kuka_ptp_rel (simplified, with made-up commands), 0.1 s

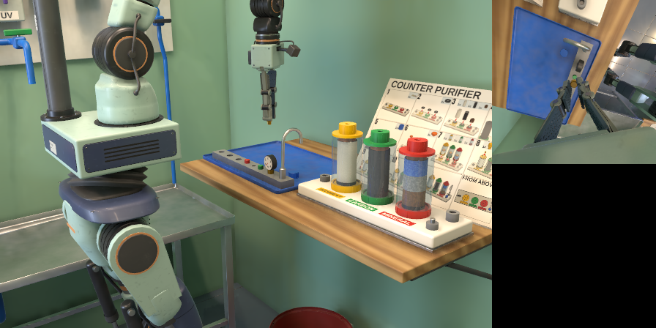R joints 4 21 12 117 -7 42 70, 446 52 190, 0 0 -100, -84 -55 0, 14. Torso joints 429. Base. Camera -385 -1095 479, 52 80 -29, 83 -56 -3

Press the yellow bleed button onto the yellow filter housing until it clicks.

PTP_REL {A1 2.36, A2 -0.91, A3 -0.59, A4 -1.15, A5 0.69, A6 1.97, A7 -3.47}
GRIP(0.0)
